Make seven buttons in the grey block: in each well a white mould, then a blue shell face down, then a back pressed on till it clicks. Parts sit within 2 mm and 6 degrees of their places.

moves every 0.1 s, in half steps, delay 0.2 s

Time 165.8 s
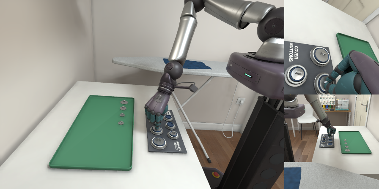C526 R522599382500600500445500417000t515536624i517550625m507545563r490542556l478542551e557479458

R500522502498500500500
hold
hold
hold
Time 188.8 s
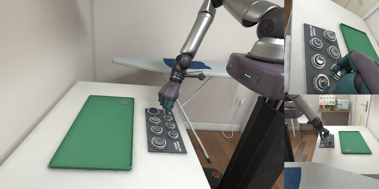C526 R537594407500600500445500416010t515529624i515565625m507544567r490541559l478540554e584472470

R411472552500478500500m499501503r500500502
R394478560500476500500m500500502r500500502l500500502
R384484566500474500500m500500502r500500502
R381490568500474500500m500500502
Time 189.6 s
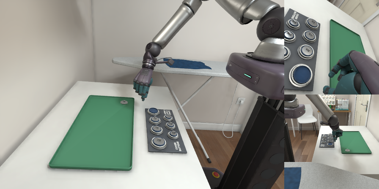C526 R504588427500600500469500405010t515529624i515564625m506544574r490540566l479539559e564468459

R401522557502478502500
R422526546502482502500
R448524530502488502500
R470522519
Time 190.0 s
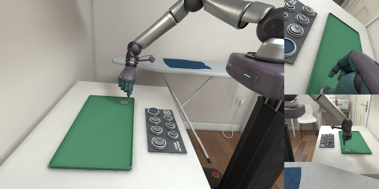C526 R488591436500600499481500402010t515529624i515564625m506544574r490540566l479539559e556478457

R487514508
hold
hold
hold
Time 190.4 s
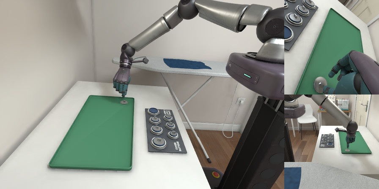C526 R483594439500600500485500401010t515529624i515564625m506544574r490540566l479539559e551487454

R500518498t500504500i500496500
R500536498
R500544498t500504500i500495500
R502538498t500504500i500495500
R502524498t500504500i500495500
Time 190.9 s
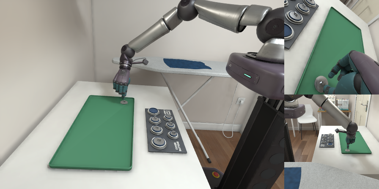C526 R483597439500600500485500401006t515532624i515562625m506544574r490540566l479539559e550489454

Rt500504500i500495500
Rt500504500i500495500
Rt500504500i501495500
Rt500504500i501495499
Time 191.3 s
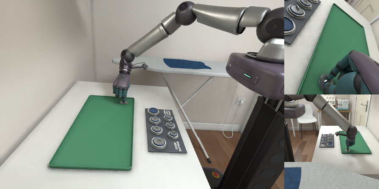C526 R483602439500600500485500401000t515536624i516556626m506544574r490540566l479539559e549493454

Rt501503499i501495498m500500499
Rt501507497i501492496m500500497r500500497l500500498
Rt501508497i501492497l501500497
Rt501509497i502491497m500500497r500500497
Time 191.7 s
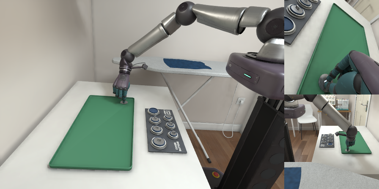C526 R483602439500600500485500401000t515538625i517554626m506544574r490540566l479539559e549493454

Rm500500497r500500497l501501497
R502492500i501492497m500500497r500500497
R502478500m500500497r500500497l500500498
R509462495500504500500m500500497r500500497l500500498
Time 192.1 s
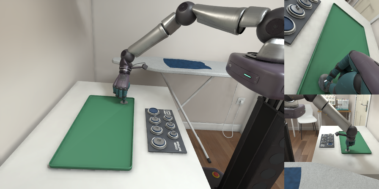C526 R483602439500600500485500401000t515538624i517553625m506544570r490540563l479539556e549493454

R522450487500510500500
R549444473500520500500m500500497r500501497l500501498e539414518
R577444458500528500500e558396524
R600448449500534500500m500500497l500501498e573392526
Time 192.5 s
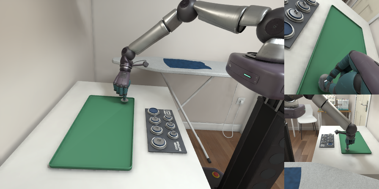C526 R484598438500600500483500401000t515538624i516553625m506544567r491540559l479540554e551488455

R615456441498536500500e580400524
R618466436498536500500m500501498r499501499l500501499e582416522
R622476433500536500500e582434522
R612488439500534498500e574456521
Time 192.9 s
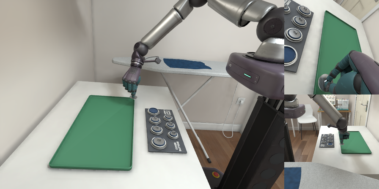C526 R497589431500600500466500406000t515538624i516553625m506544564r491541557l479541552e561471458

R597498447500528498500r500502499
R573508461498520498500
R547514473
R526514486
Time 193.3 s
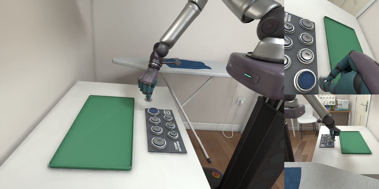C526 R515587421500600500449500414000t515538624i516553625m506545563r490542556l478542551e574462462

R513510492500502500500
R506504497
hold
hold
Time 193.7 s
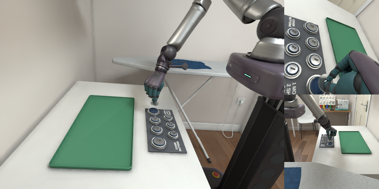C526 R521589418500600500445500417000t515538624i516553625m506545563r490543556l478542551e577464464

R500524500
R500546500
R500554500
R500546500
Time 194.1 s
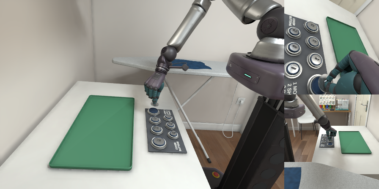C526 R521592418500600500445500417000t515538624i516553625m506545563r490543556l478542551e576467465

R502532500
R502526500
R502524500
R502526500
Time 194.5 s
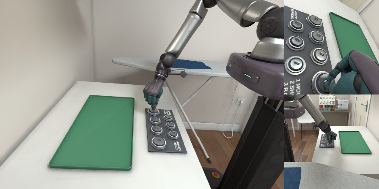C526 R521598418500600500445500417000t515538624i516553625m506545563r490543556l478542551e575473467

R502528500
R502526500
hold
hold
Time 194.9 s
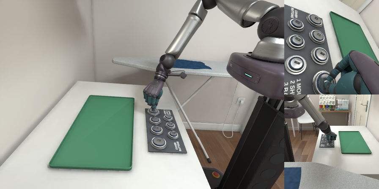C526 R521599418500600499445500417000t515538624i517552625m506545563r490543556l478542551e575474467

R502518502t501507498i501494498
R502510502t500502499i500498499
R502504502t500499500i500501500
R502496502t500496500i500503500
R502482502t500494500i499506500
R504468499500502502500t500481500i498521500m500498503r500498504l500499501
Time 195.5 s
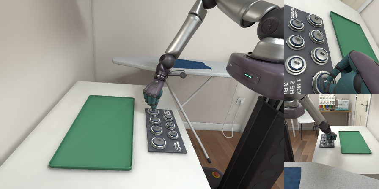C526 R521599418500600500445500417000t515538624i517552625m506545563r490543556l478542551e575474467

R512446498500510502500t500471500i498532500m500498505r500499504l501498505
R522430499500518500500t500478500i499526500m500499508r500498507l500499504
R534412497500528500500t500488500i500513500l500499503
R542400498500534500500m500501506r500500503l500500502
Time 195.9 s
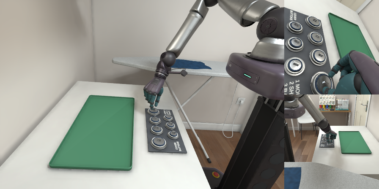C526 R521595418500600500443500418021t515521624i515571625m506543565r490541559l478541553e577470467

R546390497500536500500r500500502
R546388497500538500500r500500502l500500502
R544394498500536500500m500500501
R540404498500534500500r500500502l500500502
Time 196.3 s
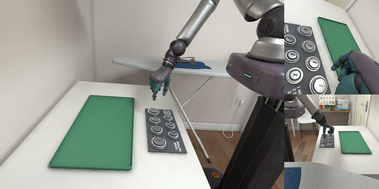C526 R527579418500600500430500429040t515509624i515584625m506544573r490541563l478540556e589456464

R534422497500528500500
R528442498500520500500
R518464497500512500500
hold
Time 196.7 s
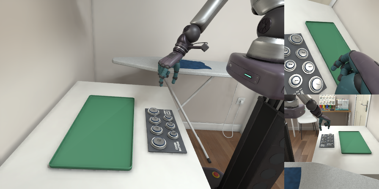C526 R533563418500600500418500443040t515509624i515584625m506544574r490541566l478540558e603441456

Rl501499501
hold
hold
hold
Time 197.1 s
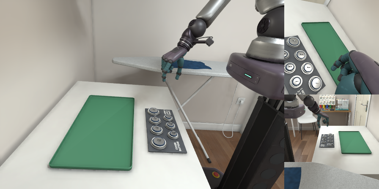C526 R535559418500600500415500448040t515509624i515584625m506544574r490541566l479539559e607437452

hold
hold
hold
hold
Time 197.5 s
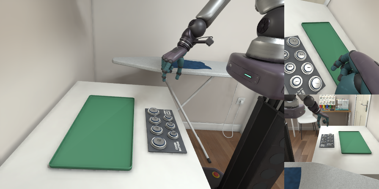C526 R535559418500600500415500448040t515509624i515584625m506544574r490541566l479539560e607437452

hold
hold
hold
hold
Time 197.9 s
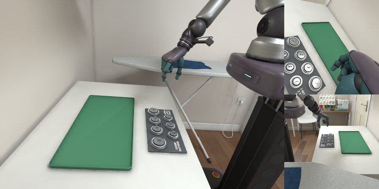C526 R535559418500600500415500448040t515509624i515584625m506544574r490541566l479539560e607437452

done
